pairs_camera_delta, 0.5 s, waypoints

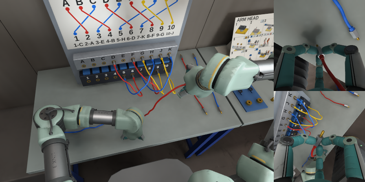R 185 -21 614, 0 6 100, 18 98 -6, 14, tips 0 -17 133, 12 7 132, -12 7 132. L -18 213 856, 0 45 89, 2 -89 45, 12, tips 0 15 132, 12 -7 132, -11 -6 132. Base. Camera 1698, 3 -57 -82

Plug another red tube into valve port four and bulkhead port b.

R: position x=+0 y=+0 z=+0 grip=-13 thumb thumb_x=+0 thumb_y=+6 thumb_z=-3 index index_x=-2 index_y=-6 index_z=-2 middle middle_x=+2 middle_y=-5 middle_z=-2 | L: position x=-1 y=-7 z=-12 grip=-12 thumb thumb_x=+0 thumb_y=-7 thumb_z=-6 index index_x=-11 index_y=+7 index_z=-8 middle middle_x=+12 middle_y=+7 middle_z=-9 | base forward=+0 left=+0 turn_left=+0.0
